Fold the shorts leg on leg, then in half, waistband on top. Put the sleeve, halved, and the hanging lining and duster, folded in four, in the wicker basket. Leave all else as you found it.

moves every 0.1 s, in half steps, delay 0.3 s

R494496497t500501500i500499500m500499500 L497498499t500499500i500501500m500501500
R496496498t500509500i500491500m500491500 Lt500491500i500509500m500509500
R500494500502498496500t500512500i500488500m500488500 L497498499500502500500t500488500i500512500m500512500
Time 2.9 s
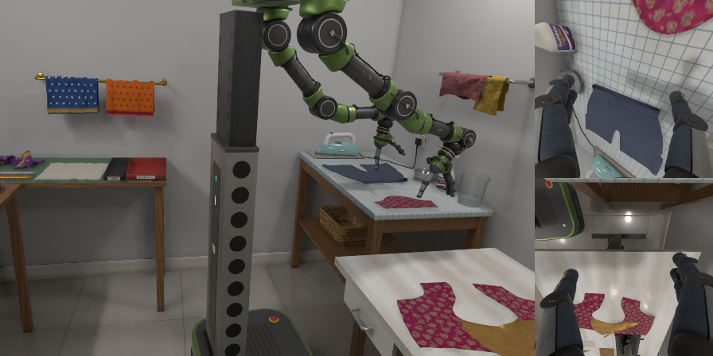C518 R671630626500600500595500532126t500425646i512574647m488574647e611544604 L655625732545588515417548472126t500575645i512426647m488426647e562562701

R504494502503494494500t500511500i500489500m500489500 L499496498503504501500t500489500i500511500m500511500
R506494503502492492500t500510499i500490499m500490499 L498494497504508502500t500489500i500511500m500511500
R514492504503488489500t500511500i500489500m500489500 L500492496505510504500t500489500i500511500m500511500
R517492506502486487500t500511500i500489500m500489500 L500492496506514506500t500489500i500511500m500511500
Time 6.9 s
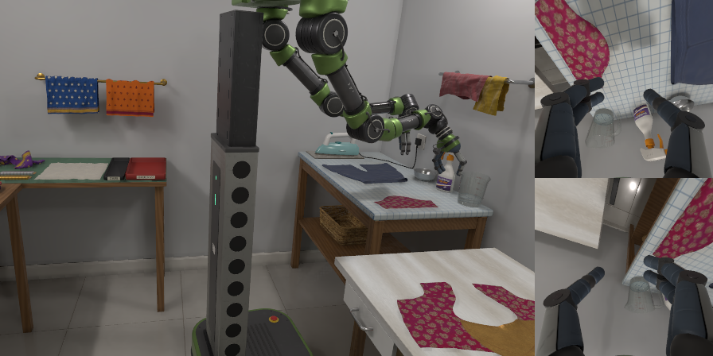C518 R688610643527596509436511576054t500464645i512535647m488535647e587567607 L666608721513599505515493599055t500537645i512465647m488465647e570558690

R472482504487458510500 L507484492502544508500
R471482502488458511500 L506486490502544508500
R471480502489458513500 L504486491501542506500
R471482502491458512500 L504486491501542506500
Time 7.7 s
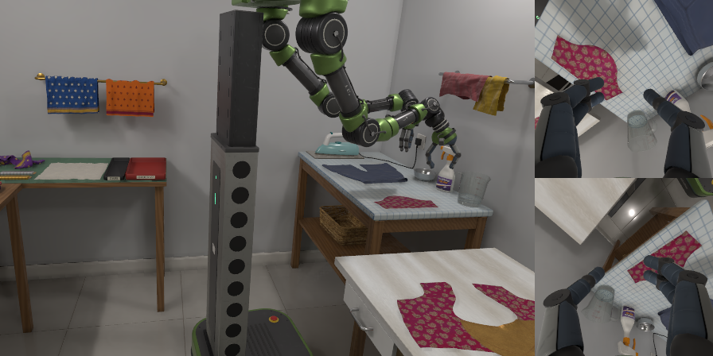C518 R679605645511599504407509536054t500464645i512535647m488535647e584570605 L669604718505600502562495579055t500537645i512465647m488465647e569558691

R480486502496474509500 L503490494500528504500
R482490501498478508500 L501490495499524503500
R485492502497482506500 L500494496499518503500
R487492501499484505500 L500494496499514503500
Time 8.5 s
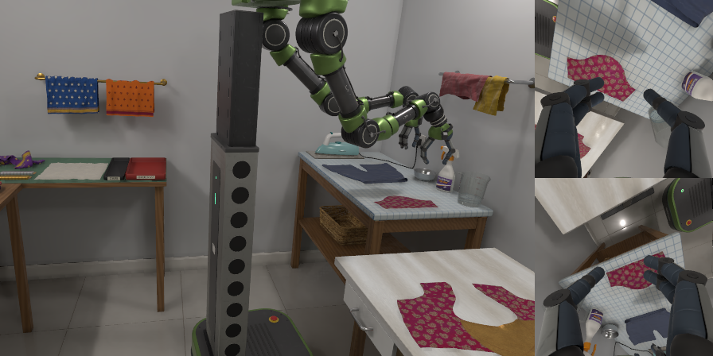C518 R673602646501600500400501508054t500464645i512535647m488535647e583570604 L671602716500600500582500557055t500537645i512465647m488465647e571556692

hold
hold
hold
hold
hold
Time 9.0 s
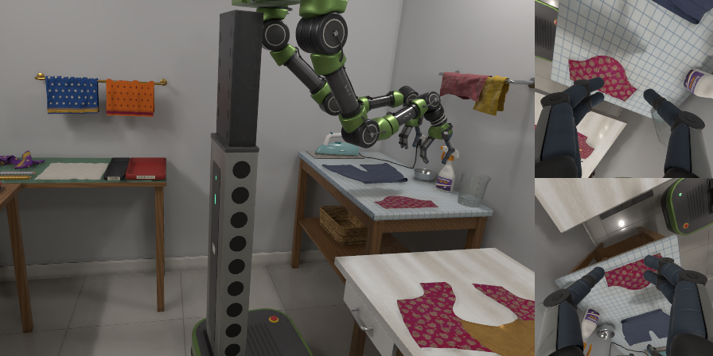C518 R673601646500600500400500506054t500464645i512535647m488535647e583570604 L671601716500600500583500555055t500537645i512465647m488465647e571556692

R496498500
R495498499 L495496499
hold
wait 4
B501504500
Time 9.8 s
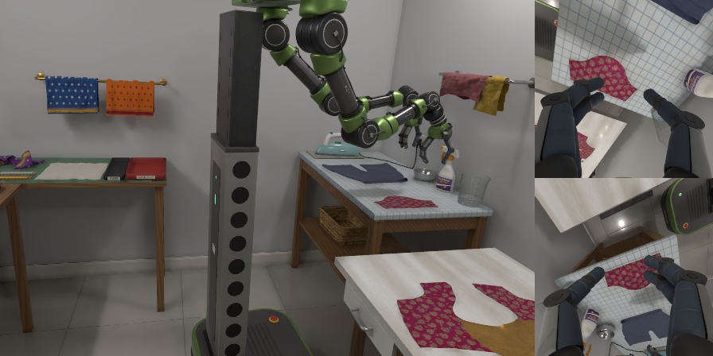C518 R672601646500600500400500506054t500464645i512535647m488535647e583570604 L670601716500600500583500555055t500537645i512465647m488465647e571556692

B504510499
B507518498
B510525497
B512531497
B514537496
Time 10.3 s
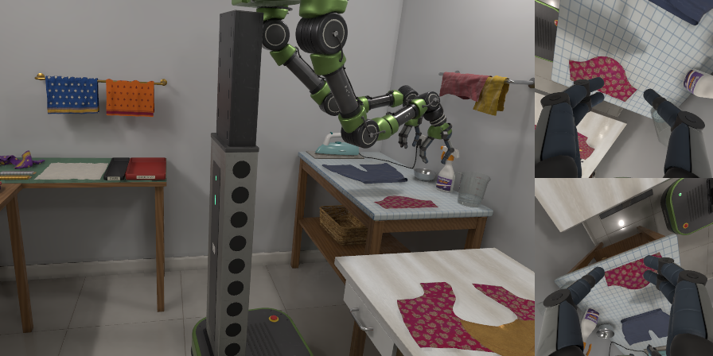C518 R672601646500600500400500506054t500464645i512535647m488535647e583570606 L671601717500600501583500555055t500537645i512465647m488465647e571556694

B516543496
B518548495
B520552494
B522556494
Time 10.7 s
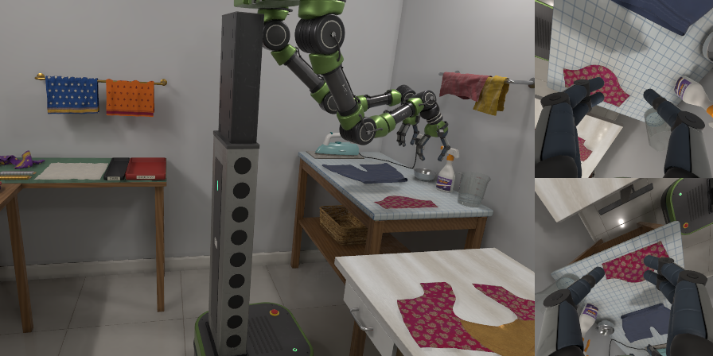C518 R674601662500600500400500508054t500464645i512535647m488535647e584570624 L673601732500600500584500554055t500537645i512465647m488465647e573556712

B523560494
B524564494
B525566493
B526567493
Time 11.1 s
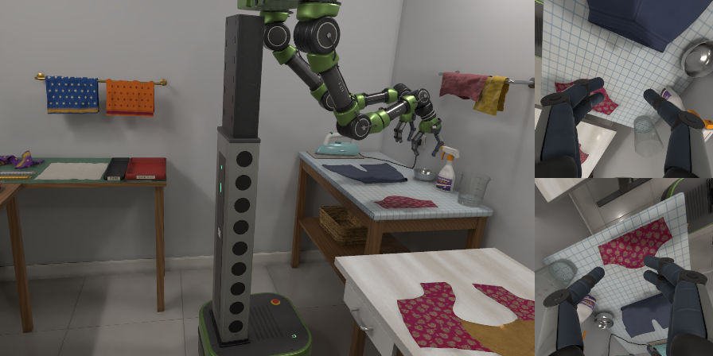C518 R675601683500600500400500509054t500464645i512535647m488535647e585570648 L675601753500600501585500553055t500537645i512465647m488465647e575556736

B526567493
R497498499 B526567493
B526567493
B525565493
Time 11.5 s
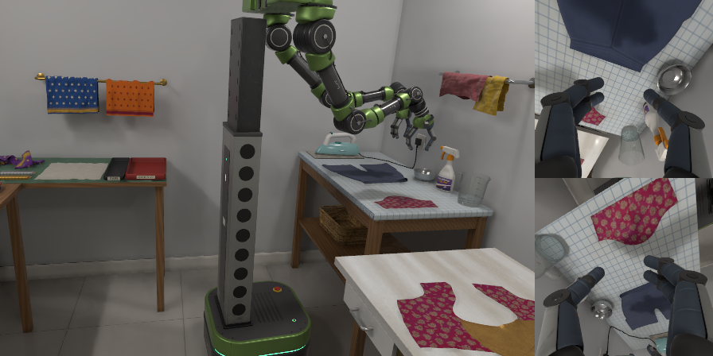C518 R678601711500600500401500511054t500464645i512535647m488535647e587570677 L679601781500600500586500551055t500537645i512465647m488465647e579556766

B524563493
B523560494
B522557494
B520553495
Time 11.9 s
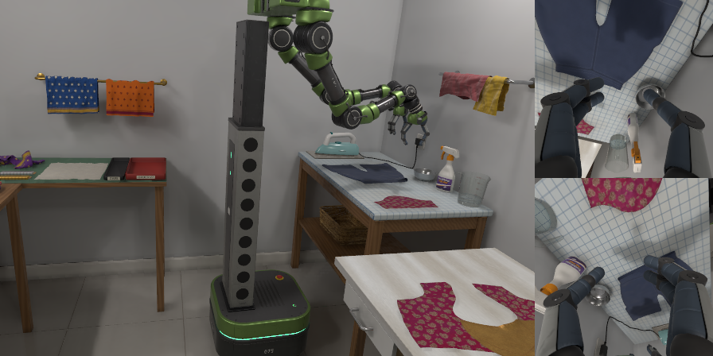C518 R681601734500600500401500513054t500464645i512535647m488535647e589570699 L684601805500600500587500549055t500537645i512465647m488465647e582556788

B518548495
B516542496
B514536496
B512531497
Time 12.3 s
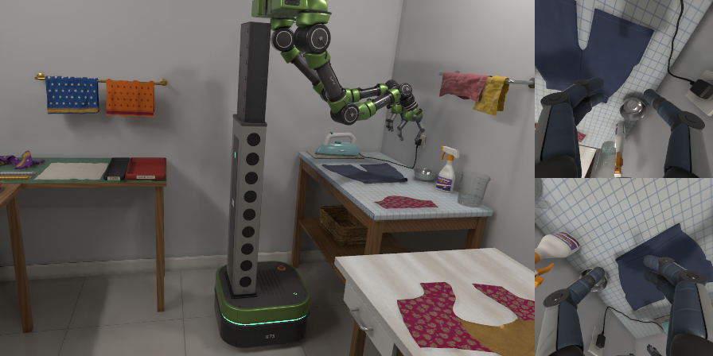C518 R684601761500600500401500515054t500464645i512535647m488535647e592570729 L689601831500600500588500548055t500537645i512465647m488465647e587557818

B510525497
B507518498
B504510499
hold
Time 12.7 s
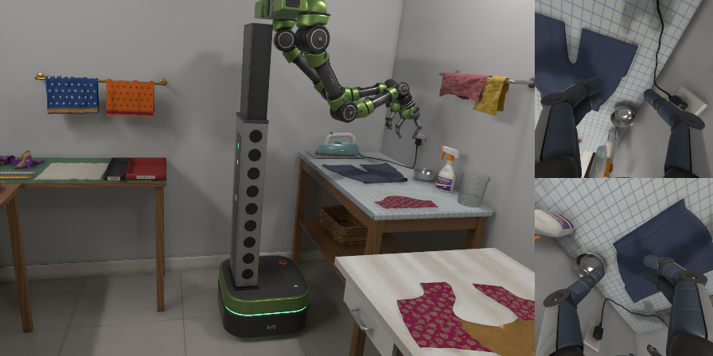C518 R687601775500600500401500516054t500464645i512535647m488535647e594570743 L692601845500600500588500547055t500537645i512465647m488465647e590557832

hold
hold
R499502498 L496500498
R499510503e505508501 L498512504e505506501
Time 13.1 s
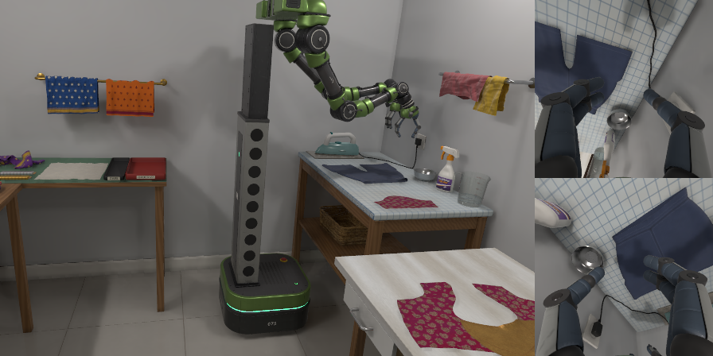C518 R687601779500600500401500517054t500464645i512535647m488535647e594570745 L693601849500600500588500547055t500537645i512465647m488465647e591557834

R499524505e505522501 L499526505e505520501
R497540502e504538502 L498540504e505536501
R497552499e503548501 L498550501e504544500
R498564497e502552499 L498562497e503550501
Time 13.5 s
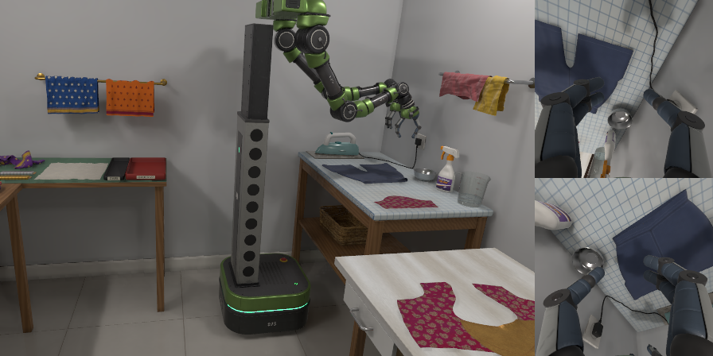C518 R687602777501600500401500517054t500464645i512535647m488535647e594572745 L692602848500600500589500547055t500537645i512465647m488465647e591558834

R498562497e503552501 L498560497e504550500
R496556498e503552501 L496556498e504550500
R497552499e504550502 L497552499e504548500
R498552501e504550502 L498552501e504548500
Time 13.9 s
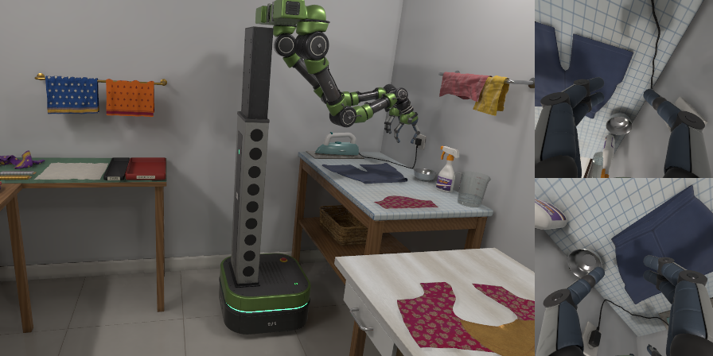C518 R687611778500600500401500517054t500464645i512535647m488535647e594580745 L692612848500600500588500547055t500537645i512465647m488465647e591567834

R498550501e505550501 L498550501e505548501
R497550499e505552501 L497550499e505548501
R497550499e504552502 L497550499e504550500
R497554499e503552501 L497554499e504550500
